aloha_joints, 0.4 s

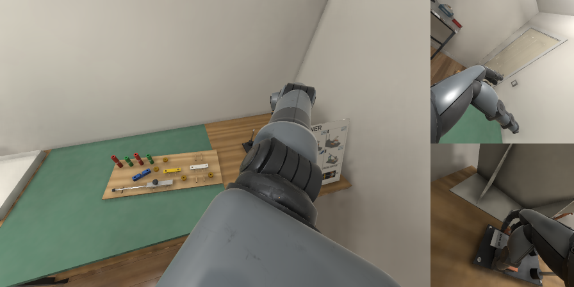R joints 21 91 -112 32 -18 92 -29, 112 -733 888, 0 0 -100, -63 77 0, 30, tips 18 15 108, 27 78 109, 6 44 74, -13 41 66. L joints -47 80 69 136 -122 33 -39, 486 277 1347, 75 -67 -2, -66 -74 11, 96, tips 17 13 122, 29 -106 123, 6 -107 125, -18 -107 121. Torso joints 724. Base. Head -57 48. Camera 94 -66 1477, 37 -56 -74, -83 -55 0
[-0.824, 1.404, 1.208, 2.382, -2.132, 0.578, -0.683, 1.00, 0.017, 0.013, 0.122, 0.029, -0.106, 0.123, 0.006, -0.107, 0.125, -0.018, -0.107, 0.121, 0.370, 1.583, -1.950, 0.562, -0.312, 1.597, -0.510, 0.31, 0.018, 0.015, 0.108, 0.027, 0.078, 0.109, 0.006, 0.044, 0.074, -0.013, 0.041, 0.066, 0.724, 0.000, 0.000, 0.000, -0.988, 0.832]

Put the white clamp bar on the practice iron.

[-0.825, 1.402, 1.208, 2.382, -2.131, 0.576, -0.686, 1.00, 0.017, 0.013, 0.122, 0.029, -0.106, 0.123, 0.006, -0.107, 0.125, -0.018, -0.107, 0.121, 0.409, 1.661, -1.938, 0.645, -0.364, 1.595, -0.496, 0.31, 0.018, 0.014, 0.108, 0.027, 0.078, 0.109, 0.006, 0.044, 0.074, -0.013, 0.041, 0.066, 0.724, 0.000, 0.000, 0.000, -0.986, 0.831]
